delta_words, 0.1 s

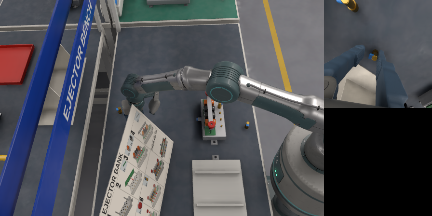R -170 1198 741, 0 100 -1, 97 0 25, 35. Base. Camera 1227, -5 83 56, 100 6 0

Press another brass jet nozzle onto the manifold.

R right 0 tipaway 0 close 25 B500500500
